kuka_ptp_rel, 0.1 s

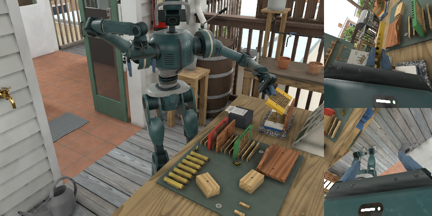R joints -10 128 33 112 -49 92 -143, 351 -300 400, 0 0 -100, 0 -100 0, 110. L joints 4 64 -6 109 -116 23 -68, 556 352 230, 91 -33 -27, -36 -24 -90, 15. Torso joints 439. Base. Camera 1640 -691 920, -82 31 -47, 37 93 -3

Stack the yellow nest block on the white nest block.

L: PTP_REL {A1 -8.07, A2 2.43, A3 4.08, A4 0.28, A5 0.47, A6 -7.34, A7 -2.67}
L: GRIP(0.2)
